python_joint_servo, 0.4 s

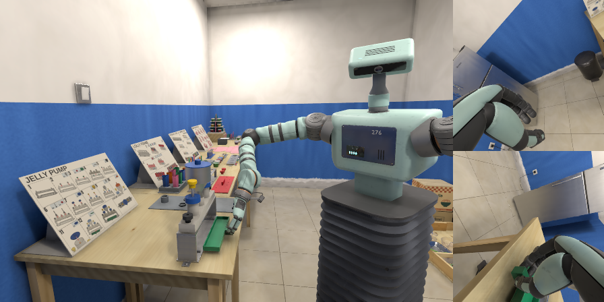R joints 62 65 -81 104 40 -42 38, 537 -233 25, 33 -28 -90, 65 76 0, 9, tips 13 29 104, 18 51 105, 3 51 105. L joints 73 103 -29 105 133 -103 55, 435 389 446, 1 1 -100, -100 9 0, 20, tips 12 -23 104, 17 -56 106, 3 -55 105. Torso joints 255. Base. Camera 987 439 467, -54 -82 -18, -84 55 -2
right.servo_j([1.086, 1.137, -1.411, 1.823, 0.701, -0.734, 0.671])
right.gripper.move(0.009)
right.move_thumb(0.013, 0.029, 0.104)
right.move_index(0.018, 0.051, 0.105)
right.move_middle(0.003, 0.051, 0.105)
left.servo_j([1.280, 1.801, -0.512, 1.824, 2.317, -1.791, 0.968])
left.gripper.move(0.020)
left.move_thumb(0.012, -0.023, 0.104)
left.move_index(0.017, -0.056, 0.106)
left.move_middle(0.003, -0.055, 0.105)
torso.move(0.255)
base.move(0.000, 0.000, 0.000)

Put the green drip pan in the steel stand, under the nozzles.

right.servo_j([1.106, 1.136, -1.431, 1.729, 0.707, -0.640, 0.583])
right.gripper.move(0.000)
right.move_thumb(0.015, 0.047, 0.097)
right.move_index(0.017, 0.038, 0.100)
right.move_middle(0.003, 0.045, 0.102)
left.move_middle(0.003, -0.056, 0.105)
